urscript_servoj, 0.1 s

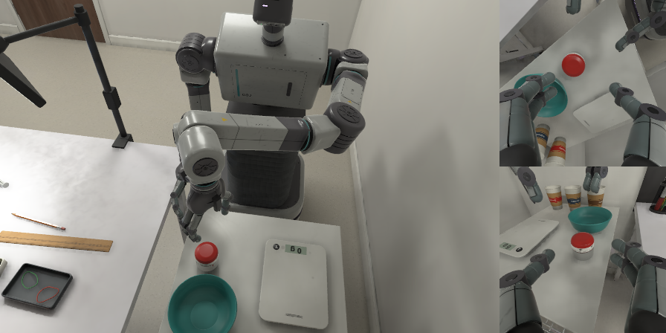R joints 18 1 -20 140 1 -64 88, 641 -138 75, 88 35 -31, 37 -93 0, 80, tips 0 -49 146, 12 48 147, -12 48 147. L joints 117 -5 -73 61 85 -106 28, 714 -87 143, 0 1 -100, -79 61 0, 76, tips 0 47 146, 12 -46 147, -12 -46 147. Torso joints 70. Camera 1101 34 797, -66 -6 -75, -13 99 4
servoj([0.3188, 0.0148, -0.3526, 2.4509, 0.0189, -1.1090, 1.5421]) # right
rq_move(92) # right
set_thumb([0.000, -0.049, 0.146]) # right
set_index([0.012, 0.048, 0.147]) # right
set_middle([-0.012, 0.048, 0.147]) # right
servoj([2.0356, -0.0894, -1.2756, 1.0561, 1.4769, -1.8587, 0.4839]) # left
rq_move(100) # left
set_thumb([0.000, 0.047, 0.146]) # left
set_index([0.012, -0.046, 0.147]) # left
set_middle([-0.012, -0.046, 0.147]) # left
set_torso([0.070])

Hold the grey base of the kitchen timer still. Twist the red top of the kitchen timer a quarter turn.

halt
